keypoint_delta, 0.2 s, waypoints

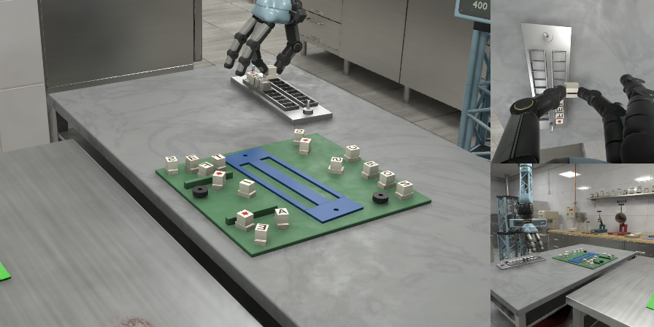R 72 590 1820, -11 99 -6, -89 -13 -45, 17, tips 0 -22 176, 30 94 176, 0 18 178, -30 94 176. Camera 702, 1 42 91, 100 -2 0

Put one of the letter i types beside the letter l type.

R503510541488498495514502509t500509497i500500500m500487495r500500500
